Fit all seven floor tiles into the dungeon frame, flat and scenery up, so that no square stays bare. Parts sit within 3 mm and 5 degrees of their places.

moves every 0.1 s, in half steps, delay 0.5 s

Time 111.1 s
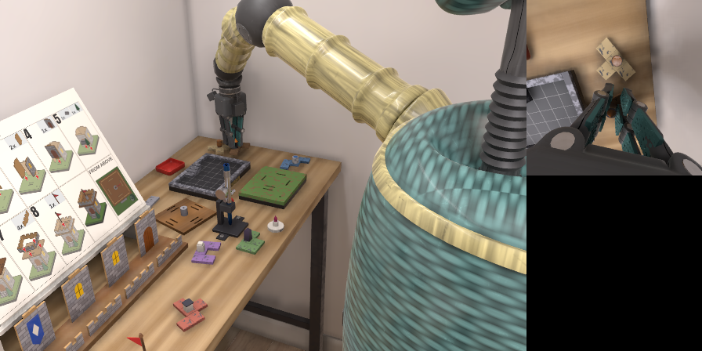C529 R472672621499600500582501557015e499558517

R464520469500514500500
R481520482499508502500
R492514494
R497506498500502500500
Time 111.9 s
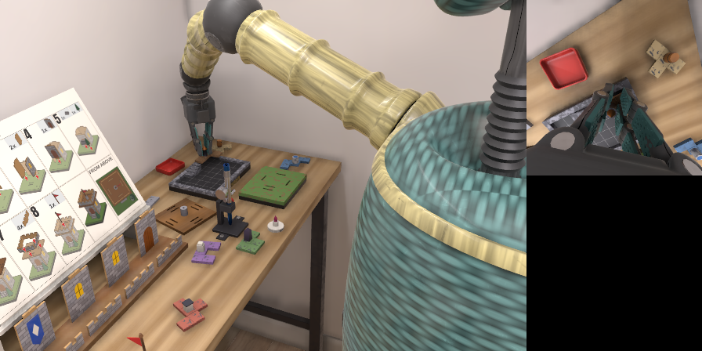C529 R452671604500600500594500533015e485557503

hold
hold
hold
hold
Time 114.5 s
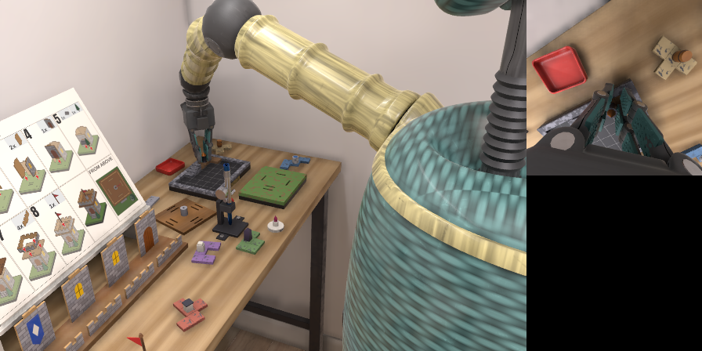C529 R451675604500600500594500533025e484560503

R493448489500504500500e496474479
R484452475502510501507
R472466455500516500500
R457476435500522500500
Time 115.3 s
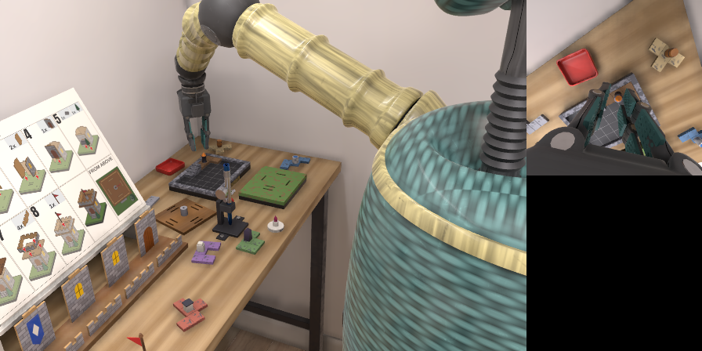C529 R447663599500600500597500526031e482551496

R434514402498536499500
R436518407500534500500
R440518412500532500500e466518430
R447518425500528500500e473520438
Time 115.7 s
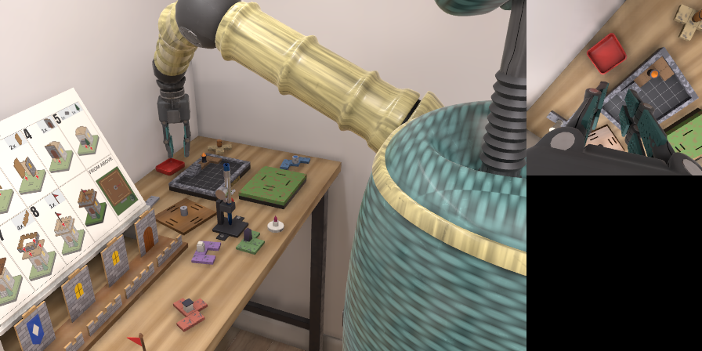C529 R436661582499600500600501505031e476549484

R460518443500520500500e479518456
R476514463499512502500
R488510480499508502500
R496506492
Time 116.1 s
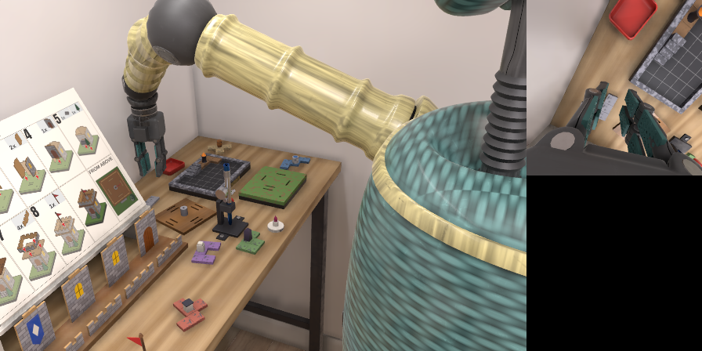C529 R421664561500600500598500479031e467550466

R498502499
hold
hold
hold
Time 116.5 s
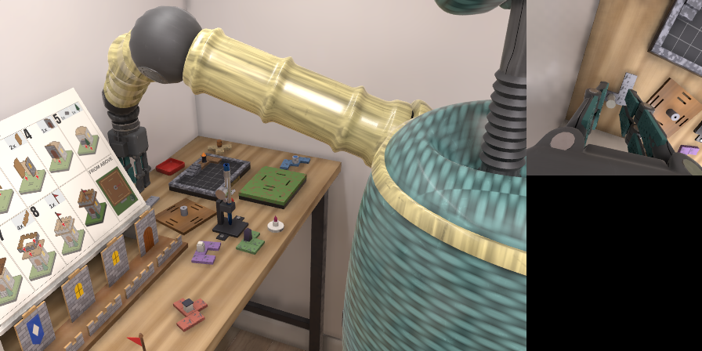C529 R413668550500600500594500466031e462554455

hold
R500500500
hold
hold
R500510500
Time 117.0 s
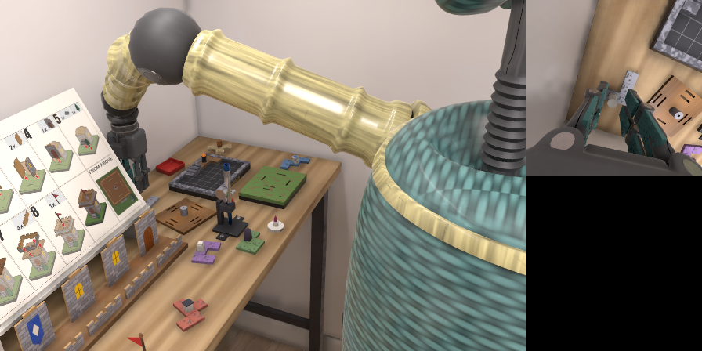C529 R413669550500600500594500465031e461554455

R501522498
R501532498
R500534500
R500530500
R500522500500500500494
R500514500
R500506500
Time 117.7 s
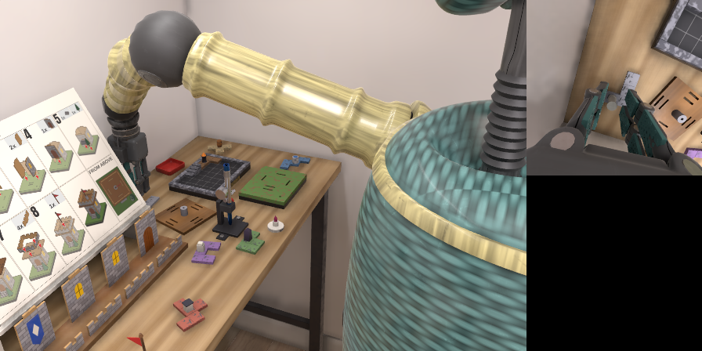C529 R413672550500600500594500465031e461556455

hold
R501498498500500500485
hold
hold
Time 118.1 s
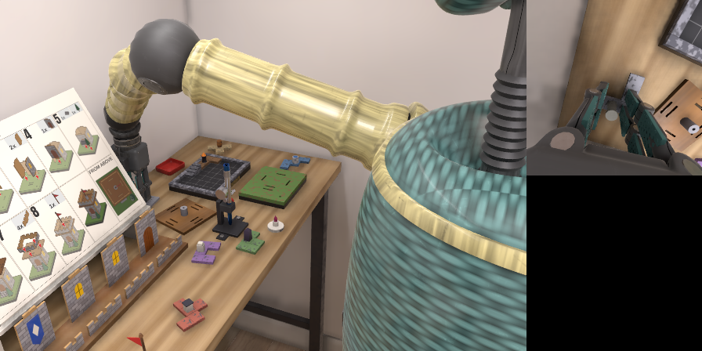C529 R413678550500600500594500465027e460559457

hold
hold
hold
R502484501
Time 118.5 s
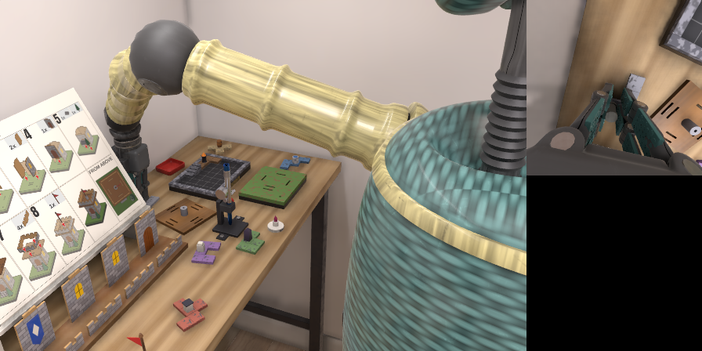C529 R413679550500600500594500465016e460560457

R503468502500504500500e503486490
R513452510500512500500e504482488
R524446519500524500500
R540446534500540500500
R554452548501556498500
R565462556500566500500
R570468560500572500500e507498526
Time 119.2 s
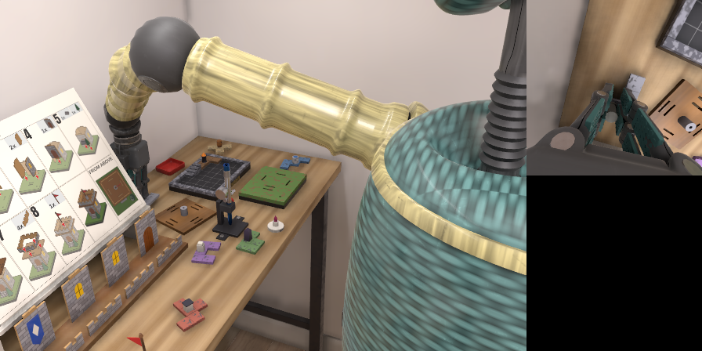C529 R413675550500600500593500464015e461558456

R573476562500576500500e506506528
R573486562501576498500e505510532
R573494562501576498500e506514538
R571502561500574500500e506520541
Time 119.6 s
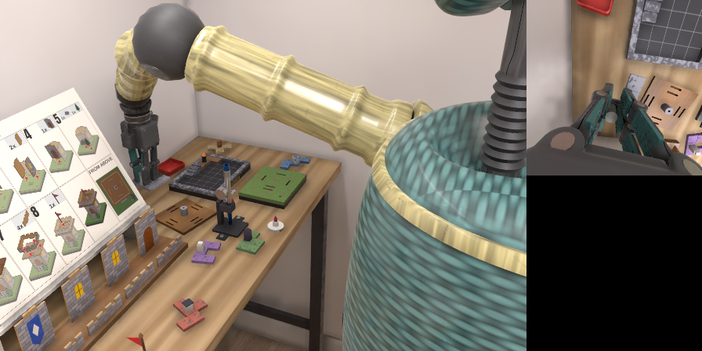C529 R424663559500600500574500433015e463552459

R571510561500572500500
R565514556501568498500
R554524545501556498500
R540530534502542501500
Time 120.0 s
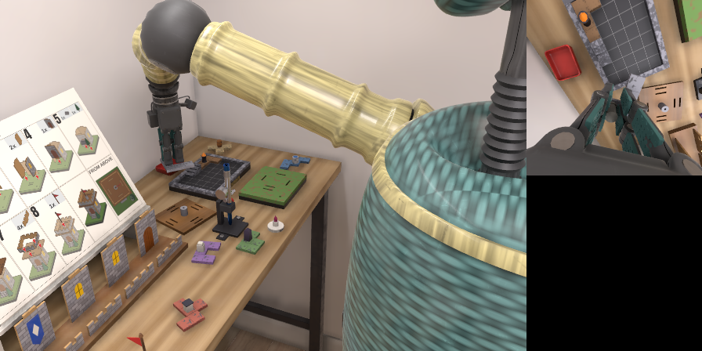C529 R440659573500600500526500403015e465554466

R524534521500526500500e500530520
R511536509501512498500
R503534502501504498500
R501526498
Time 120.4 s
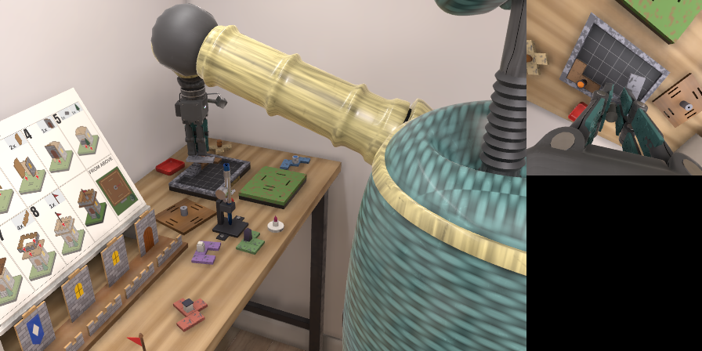C529 R453661584500600499478499402015e467558473

R501512498
hold
R498498499
hold
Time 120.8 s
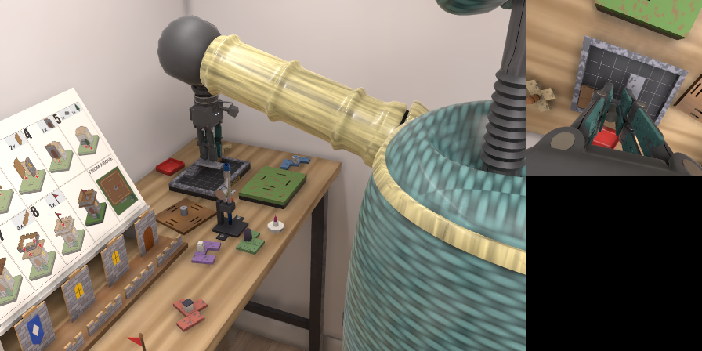C529 R459669590500600500457500410015e467565479

hold
hold
R497498500
R496500502
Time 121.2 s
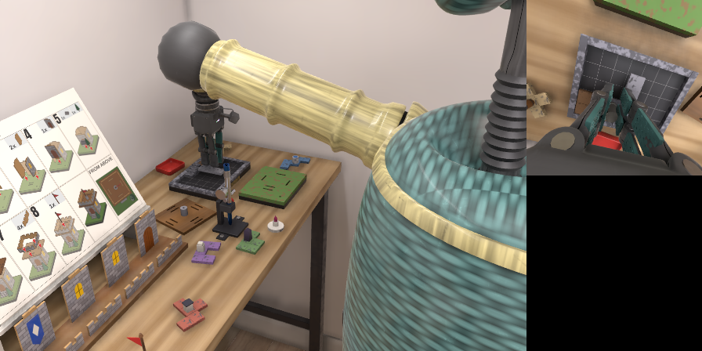C529 R460672590500600500457500410015e467566479

R497504500
R500506500
R500506500
R500508500
R499508502
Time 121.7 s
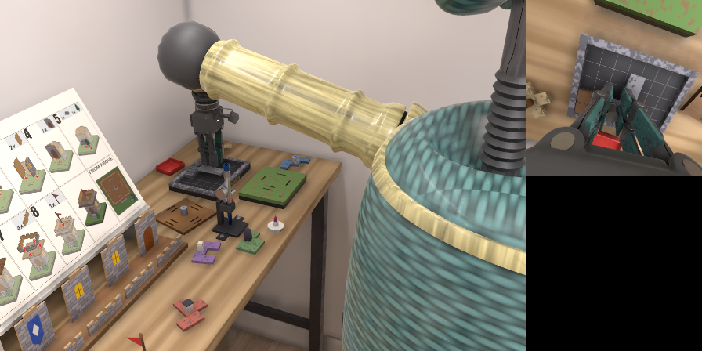C529 R459672590500600500457500410015e467566480

R499506502
R497504500
R498504499
hold
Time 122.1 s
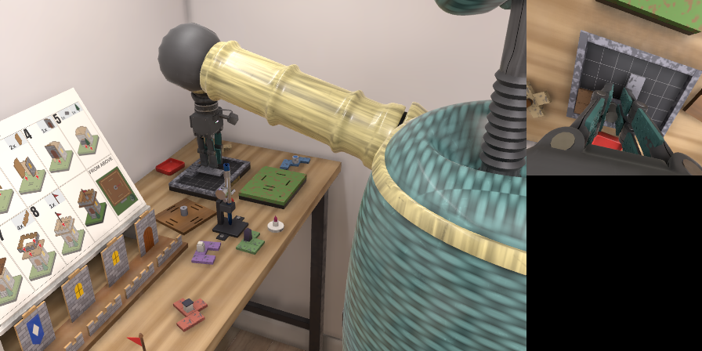C529 R459674590500600500457500410015e467567480

hold
R500500500500500500510
R500500500500500500508
hold
